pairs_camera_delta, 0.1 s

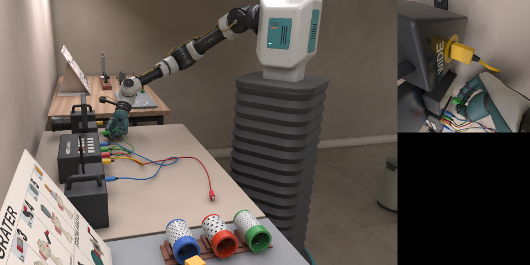R -358 2 1409, -11 32 -94, -9 94 33, 7, tips 16 29 124, 23 52 125, 7 49 126, -10 43 56, -22 42 51. Base. Camera 503, 4 -95 -32

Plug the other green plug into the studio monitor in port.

position x=+0 y=+1 z=+1 rotation rx=-0.1 ry=+0.0 rz=+0.0 grip=-7 thumb thumb_x=+1 thumb_y=+19 thumb_z=-5 index index_x=-1 index_y=-7 index_z=-2 middle middle_x=-2 middle_y=-9 middle_z=-5 ring ring_x=+0 ring_y=+0 ring_z=+0 little little_x=+0 little_y=+0 little_z=+0 | base forward=+0 left=+0 turn_left=+0.0
